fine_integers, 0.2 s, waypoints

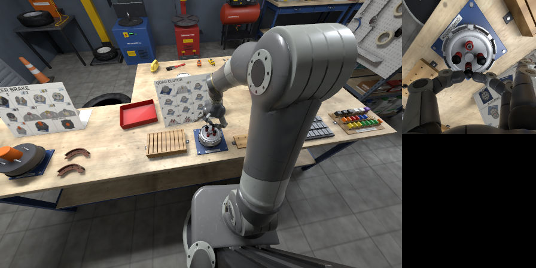R 509 63 126, 0 -1 -100, 62 79 -1, 13, tips 0 -20 158, 30 109 170, 0 16 160, -30 101 174. Camera 13 154 745, 58 -2 -82, -4 -100 0
50931,6273,12591,10217,29707,-195,1304,0,-2018,15805,3034,10883,16975,0,1617,15985,-3034,10129,17353

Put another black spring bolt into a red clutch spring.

50902,6272,12541,10125,29739,-54,0,0,-1720,15672,3034,11122,16791,0,1149,15775,-3034,10199,17300
